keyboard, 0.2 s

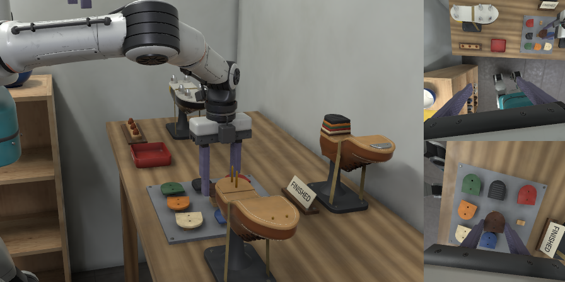R 25 483 1017, 1 100 1, 93 -1 37, 57. L -331 102 1286, 0 100 0, 47 0 -88, 128. Camera 531, 1 34 94, 100 -2 0

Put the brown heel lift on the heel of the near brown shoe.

R> r38 s17 x7
